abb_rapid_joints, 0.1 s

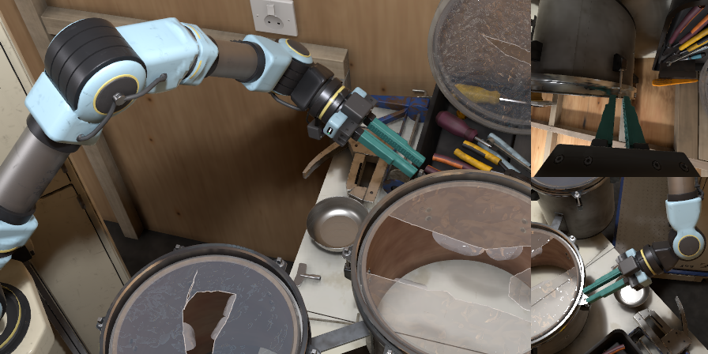R joints 1 42 13 93 89 -67 -50, 837 -244 230, 43 -81 -39, 89 46 0, 13. Torso joints 603. Camera 403 -951 1294, 17 59 -79, 89 -43 -13
MoveAbsJ [0.7,42.2,13.2,93.0,88.6,-67.2,-50.3], vmax, fine, tool0;
g_MoveTo 12.7;
Set_torso [603.1];

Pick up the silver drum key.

MoveAbsJ [-0.1,40.8,14.0,94.0,89.9,-68.1,-48.9], vmax, fine, tool0;
g_MoveTo 23.7;
